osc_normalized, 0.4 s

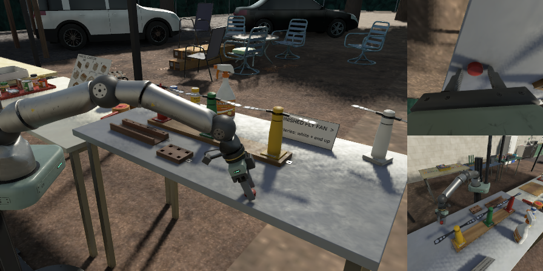R 833 -117 18, 41 -5 -91, 14 99 1, 56. Base. Camera 684 -920 566, 1 91 -41, 100 -1 0

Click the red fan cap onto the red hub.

[0.000, 0.000, 0.000, 0.000, 0.000, 0.000, 0.51, 0.000, 0.000, 0.000]
